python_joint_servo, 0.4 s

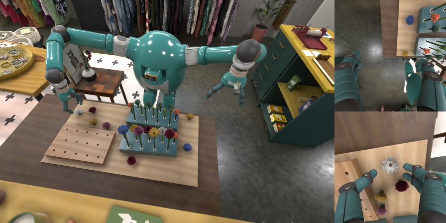R joints 116 97 -101 104 -76 78 31, 456 -410 82, 0 0 -100, -100 5 0, 57, tips 0 -38 145, 12 37 147, -12 36 146. L joints 136 94 -84 91 -66 115 -60, 426 395 324, 0 0 -100, 0 -100 0, 126, tips 0 75 145, 12 -74 147, -12 -74 147. Torso joints 432. Base. Camera 934 208 823, -61 -8 -79, -19 98 5
right.servo_j([2.024, 1.688, -1.767, 1.822, -1.320, 1.356, 0.547])
right.gripper.move(0.057)
right.move_thumb(0.000, -0.038, 0.145)
right.move_index(0.012, 0.037, 0.147)
right.move_middle(-0.012, 0.036, 0.146)
left.servo_j([2.379, 1.646, -1.471, 1.590, -1.150, 2.009, -1.042])
left.gripper.move(0.126)
left.move_thumb(0.000, 0.075, 0.145)
left.move_index(0.012, -0.074, 0.147)
left.move_middle(-0.012, -0.074, 0.147)
torso.move(0.432)
base.move(0.000, 0.000, 0.000)

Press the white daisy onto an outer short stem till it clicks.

right.servo_j([1.943, 1.664, -1.788, 1.829, -1.358, 1.256, 0.559])
right.gripper.move(0.047)
right.move_thumb(0.000, -0.033, 0.145)
right.move_index(0.012, 0.032, 0.147)
right.move_middle(-0.012, 0.031, 0.146)
